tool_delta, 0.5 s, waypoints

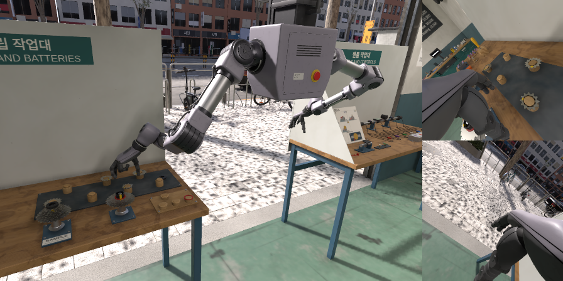R 579 464 1615, 0 100 0, -48 0 88, 96, tips 15 -12 123, 26 105 124, 5 106 125, -16 106 122, -40 102 103. L -367 533 1045, -1 100 -1, 97 1 26, 83, tips 15 3 125, 25 -96 126, 5 -96 126, -11 -40 66, -27 -38 59. Base. Camera 666, 1 33 94, 100 -3 0

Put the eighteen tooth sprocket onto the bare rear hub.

R500500500500500500500 L678542513500501533501t500501500i500500500m500499500r500500500l500500499
